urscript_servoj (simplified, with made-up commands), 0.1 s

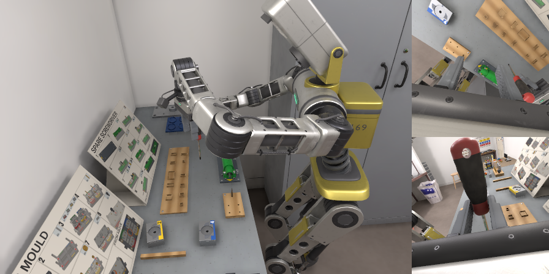R joints 50 33 -54 73 142 -73 -89, 468 -40 185, -22 97 -5, 98 22 0, 26. L joints 108 34 -86 93 -74 103 -82, 447 134 306, 0 0 -100, 60 -80 0, 55. Torso joints 393. Base. Camera 233 882 758, 18 -83 -52, -98 -17 -7
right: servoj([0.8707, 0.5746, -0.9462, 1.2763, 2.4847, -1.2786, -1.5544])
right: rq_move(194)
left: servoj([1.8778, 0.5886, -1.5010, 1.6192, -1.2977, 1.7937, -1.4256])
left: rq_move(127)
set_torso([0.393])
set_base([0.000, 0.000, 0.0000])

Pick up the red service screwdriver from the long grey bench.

right: servoj([0.8709, 0.5736, -0.9462, 1.2757, 2.4852, -1.2793, -1.5546])
right: rq_move(212)
left: servoj([1.8777, 0.5928, -1.5002, 1.6239, -1.2978, 1.7925, -1.4250])
set_base([0.000, 0.000, -0.0657])
